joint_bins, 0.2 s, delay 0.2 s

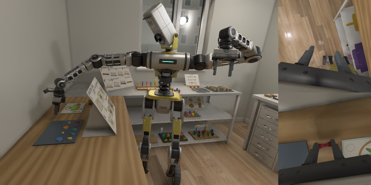R joints 72 83 -113 48 -69 48 -152, 292 -739 44, 8 -20 -98, -91 -40 0, 35. L joints 135 74 -99 129 -73 95 -134, 346 269 384, 34 -6 -94, -17 -98 0, 60. Torso joints 417. Base. Camera 1162 -45 495, -95 -13 -29, -15 99 4

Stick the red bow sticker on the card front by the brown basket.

119 149 126 146 134 107 122 70 128 128 128 128 128 128 128 138 128 128 128 128
